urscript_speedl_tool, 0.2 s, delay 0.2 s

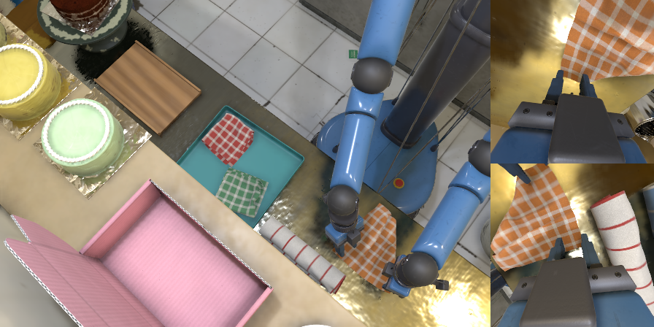R 220 1206 163, 16 91 -38, -82 -9 -57, 35. L 338 1214 70, -2 100 -5, 46 6 88, 34. Base. Camera 2078, -5 94 33, 100 5 0

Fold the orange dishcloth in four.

speedl(in_tool([-0.017, 0.000, 0.031, 0.07, 0.01, 0.13]), a=5) # right
rq_move(161) # right
speedl(in_tool([0.002, -0.002, 0.035, -0.07, 0.03, 0.01]), a=5) # left
rq_move(163) # left
set_base([0.000, 0.000, 0.00])
